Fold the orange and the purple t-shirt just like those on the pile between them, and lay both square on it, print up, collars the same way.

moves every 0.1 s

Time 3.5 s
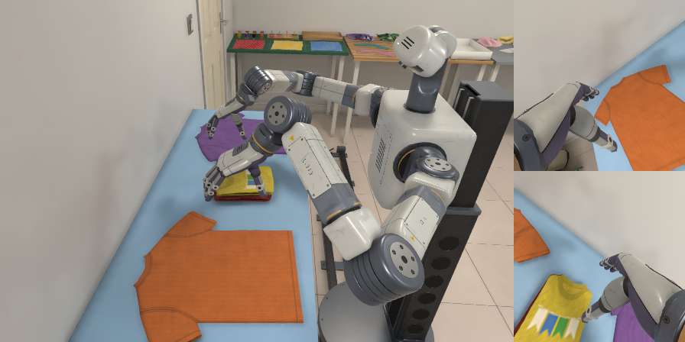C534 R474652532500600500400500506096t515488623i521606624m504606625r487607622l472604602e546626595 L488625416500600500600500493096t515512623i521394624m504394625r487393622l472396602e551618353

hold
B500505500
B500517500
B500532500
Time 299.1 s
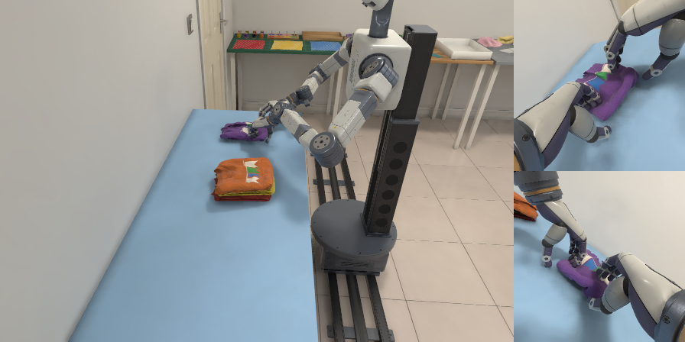C534 R512694648452584475417447482050t515514624i521580625m504579625r487580621l472582610e586666743 L505701622493599516579515441050t514485624i521421625m504421626r487420622l473418609e559660523

R500500494499498504500
R499500494499499503500e499502498
R499500495500499503500
R499500496500499502500 Li499500500
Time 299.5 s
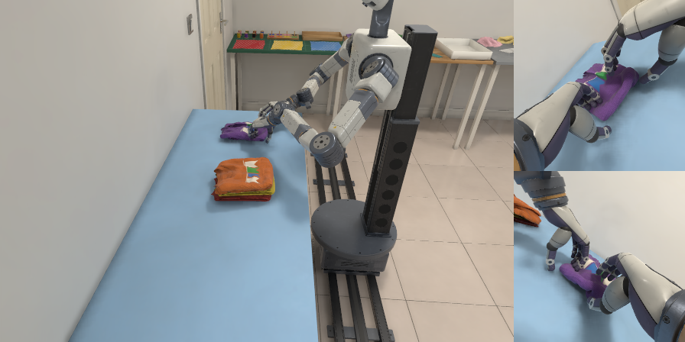C534 R512694645449581473420443480050t515514624i521580625m504579625r487580621l472582610e586667742 L505701622493599516579515441050t514485624i521421625m503421626r487420622l473418609e559659523

Lm501500499
R500500499
hold
Li501500500
Lm500500501
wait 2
R500500499
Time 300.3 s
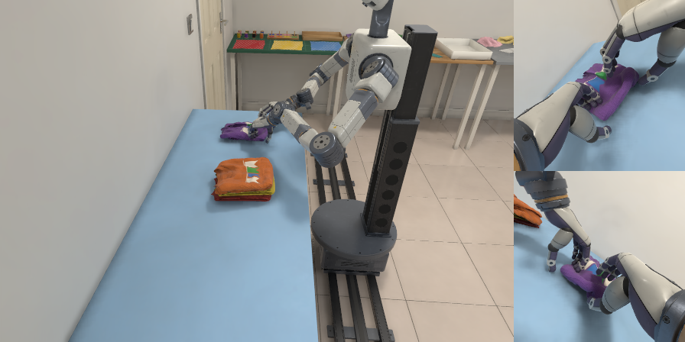C534 R512694645448581472421443480050t515514624i521580625m504579625r487580621l472582610e586667741 L505701622493599516579515441050t514485624i521421625m504421625r487420622l473418609e559660523

R499500497499500500500
R499500494498501500500 Lm499500500
R498501493498501501500
R498502493498501501500
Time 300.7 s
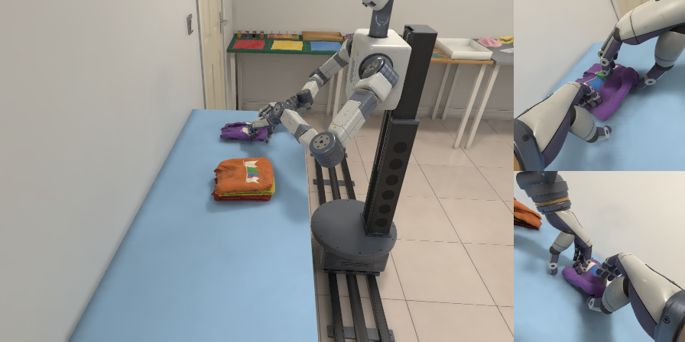C534 R512694643448580471421442481050t515514624i521580625m504579625r487580621l472582610e585669740 L505701622493599516579515441050t514485624i521421625m504421625r487420622l473418609e559660523

R497502494
R495502495499501500500 Li499500500
R493502497499501500500
R493503498
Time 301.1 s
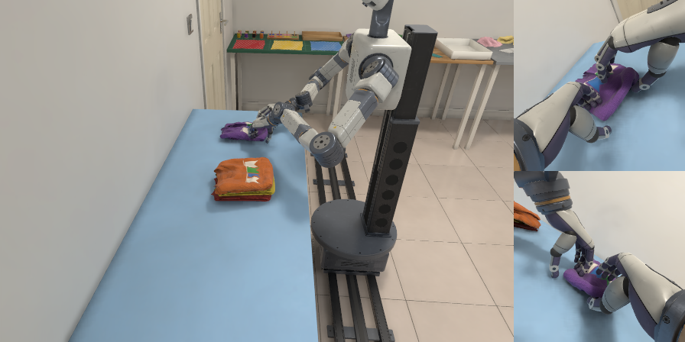C534 R510695640447580470421441484050t515514624i521580625m504579625r487580621l472582610e585671737 L505701622493599516579515441050t514485624i521421625m503421625r487420622l473418609e559660523

R492504498499500500500 Lm501500500
R491504499
R491503500
R491502500
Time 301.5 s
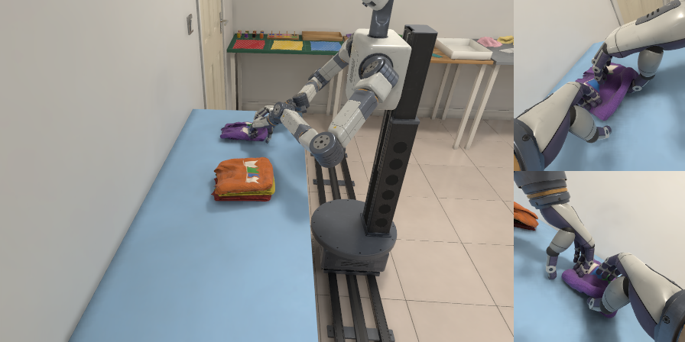C534 R506696640447579470421441484050t515514624i521580625m504579625r487580621l472582610e584671736 L505701622493599516579515441050t514485624i520421625m504421625r487420622l473418609e559660523

R492501500
R493500500 Li501500500
R494498500 Lm500500499
R495495501500500501500e494496501
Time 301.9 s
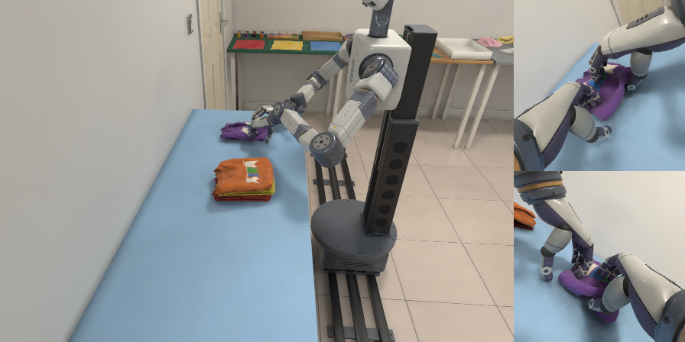C534 R503696640447579470421441484050t515514624i521580625m504579625r487580621l472582610e582671735 L505701622493599516579515441050t514485624i521421625m504421625r487420622l473418609e559660523

R496492502
R497491503500500502500
R499492503 Lm500500501
R499493504500501501500 Li499500500
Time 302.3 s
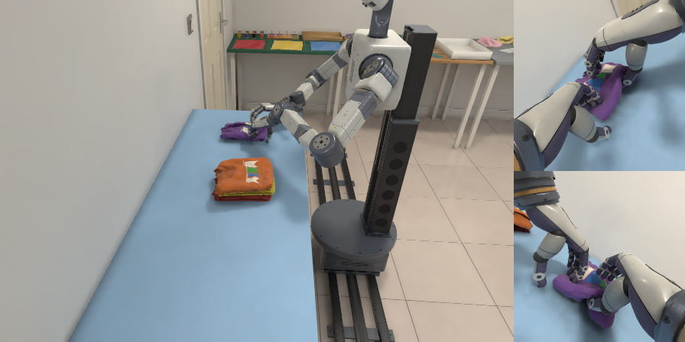C534 R502693641445578470422439484050t515514624i521580625m504579625r487580621l472582610e581670736 L505701622493599516579515441050t514485624i521420625m504421625r487420622l473418609e559660523

R499493506500501501500
R500493507
R500494507501500501500
R500495506
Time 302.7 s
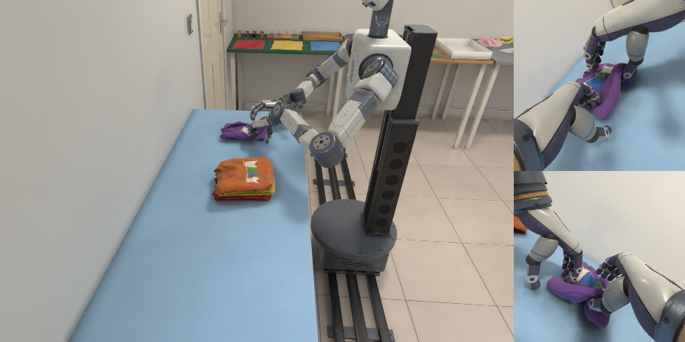C534 R502690643444578470423439485050t515514624i521580625m504579625r487580621l472582610e581668738 L505701622493599516579515441050t514485624i520420625m504421625r487420622l473418609e559660523

R500496507501501500500 Lm499500500
R501496508
R501496508
R501496508
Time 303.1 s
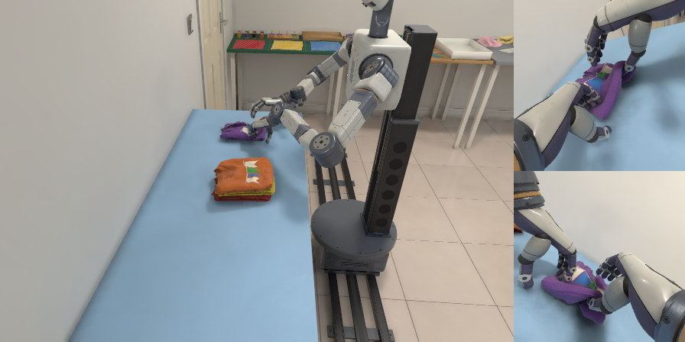C534 R502689647444578472423439485050t515514624i521580625m504579625r487580621l472582610e582666740 L505701622493599516579515441050t514485624i520420625m504421625r487420622l473418609e559660523

R501497508501500501500
R501498508501501501500
R501499508
R501499509 Lm501500500
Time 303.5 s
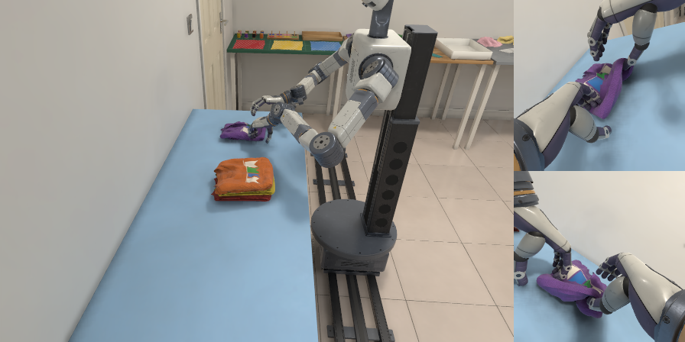C534 R502688650443578473423438485050t515514624i521580625m504579625r487580621l472582610e584665743 L505701622493599516579515441050t514485624i520420625m503421625r487420622l473418609e559660523

R501499509501500500500
R501499507e501493506
R501499506501501500500
R501500505
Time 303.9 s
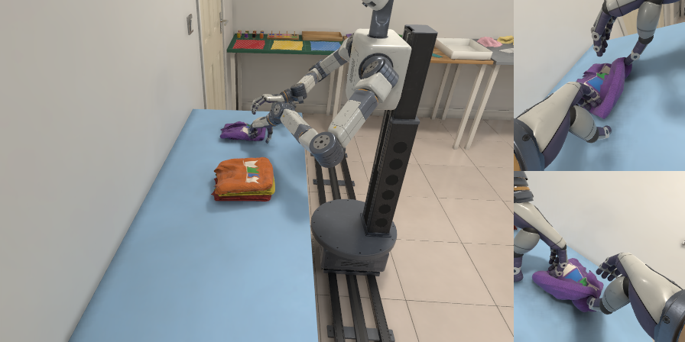C534 R503687653443578474423438485050t515514624i521580625m504579625r487580621l472582610e585663745 L505701622493599516579515441050t514485624i520420625m504421625r487420622l473418609e559660523

R501501504
hold
R500500501
hold
Lm499500500
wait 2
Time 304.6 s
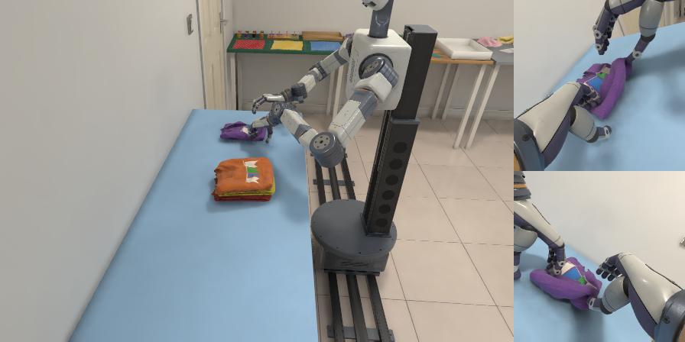C534 R503687654443578474423438485050t515514624i521580625m504579625r487580621l472582610e586662746 L505701622493599516579515441050t514485624i520420625m504421625r487420622l473418609e559660523

Li501500500
hold
R499501500500501500500
R498503499500502500500
R496505499500504500500 Lm501500500
R494506499500505500500
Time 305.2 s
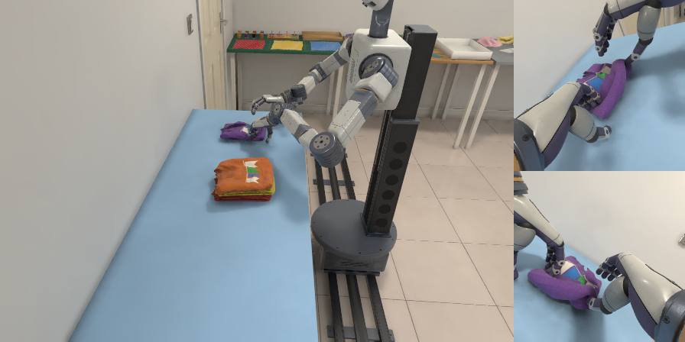C534 R502689654442578476422438488050t515514624i521580625m504579625r487580621l472582610e585664744 L505701622493599516579515441050t514485624i521420625m504421625r487420622l473418609e559660523

R493506500500506500500
R493506501500506500500
R492505503500506500500
R492504504500507500500
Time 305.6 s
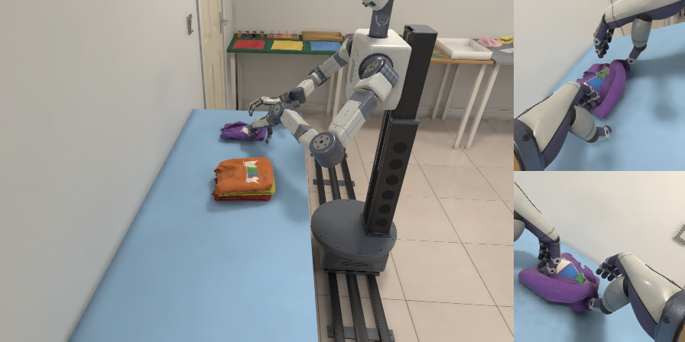C534 R499691655440578481422438495050t515514624i521580625m504579625r487580621l472582610e585667741 L505701622493599516579515441050t514485624i521420625m504421625r487420622l473418609e559660523

R494503506500507500500
R496502508500507500500
R498500509500507500500 Lm499500499
R499500510500508500500e499501499
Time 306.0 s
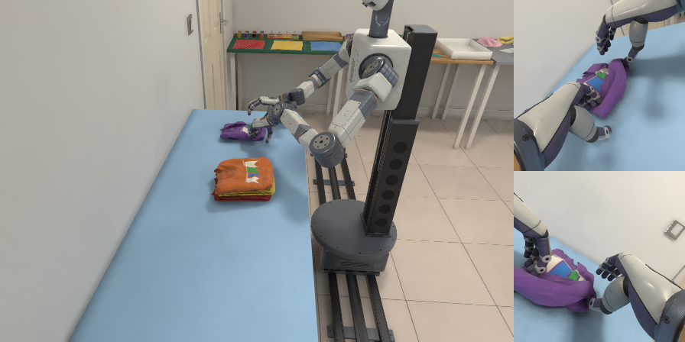C534 R497691658439578487421438502050t515514624i521580625m504579625r487580621l472582610e585670739 L505701622493599516579515441050t514485624i521420625m504421625r487420622l473418609e559660523

R500500511500507500500
R500500510500506500500
R501500510500505500500 Lm500500501
R502500509500504500500
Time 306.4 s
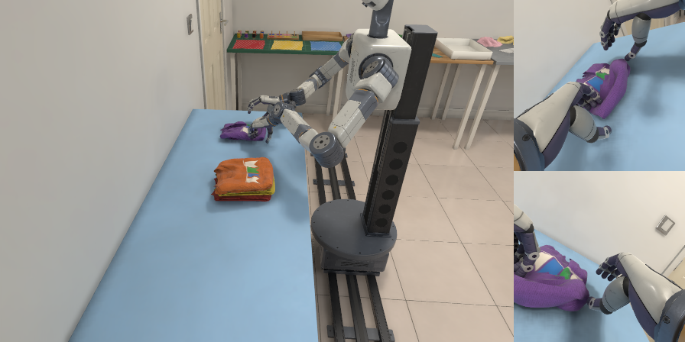C534 R497691663438578492422438509050t515514624i521580625m504579625r487580621l472582610e585670739 L505701622493599516579515441050t514485624i521420625m504421625r487420622l473418609e559660523

R502500510501503500500
R502501509501503500500
R503501509500503499500 Lm501500500
R504500509
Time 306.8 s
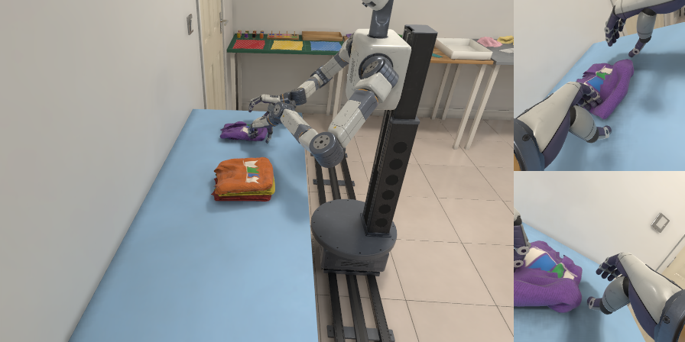C534 R499692667438578495422439512050t515514624i521580625m504579625r487580621l472582610e587670740 L505701622493599516579515441050t514485624i521420625m504421625r487420622l473418609e559660523

R503500508500501499500
R503500506500501499500
R502500504
R501500503
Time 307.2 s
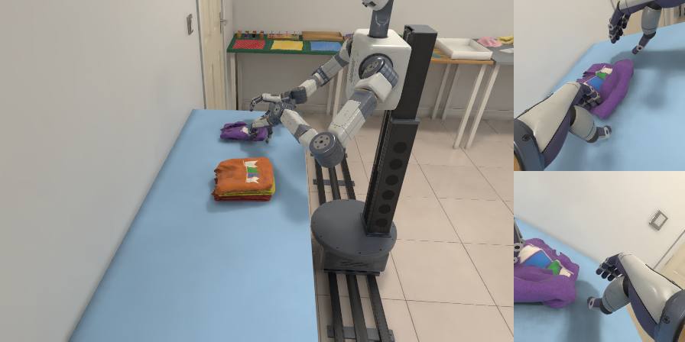C534 R500692669439579496421440513050t515514624i521580625m504579625r487580621l472582610e589669742 L505701622493599516579515441050t514485624i521420625m504421625r487420622l473418609e559660523

hold
hold
Lm499500500
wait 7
Lm501500500
hold
hold
hold
R502499500500500498500 Lm500499500
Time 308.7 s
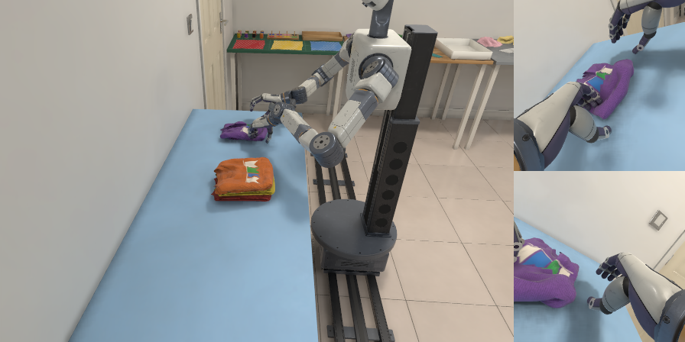C534 R500692669439579496421440513050t515514624i521580625m504579625r487580621l472582610e589668742 L505701622493599516579515441050t514485624i521420625m504421625r487420622l473418609e559660523

R503498500499499497500
R504496500499498495500
R505495499499498493500
R506494497499497491500 Lm499500500
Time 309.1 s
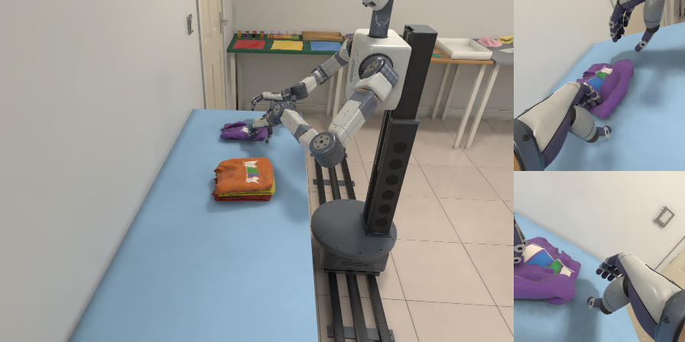C534 R502690669446584493416447512050t515514624i521580625m504579625r487580621l472582610e588667743 L505701622493599516579515441050t514485624i521420625m504420625r487420622l473418609e559660523

R506494494499496489500
R505494494499495488500
R505495493500495488500
R504496492500495487500e484488501
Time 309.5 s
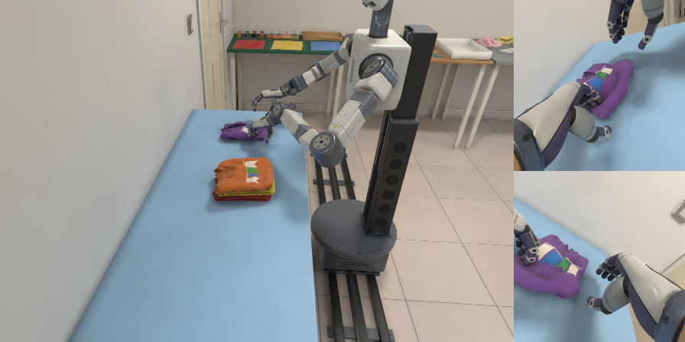C534 R505688666461591490408461506050t515514624i521580625m504579625r487580621l472582610e584663745 L505701622493599516579515441050t514485624i521420625m504420625r487420622l473418609e559660523

R503497489500494486500 Lm500501500
R502497486500493486500
R502497483501493486500
R501498483501494486500
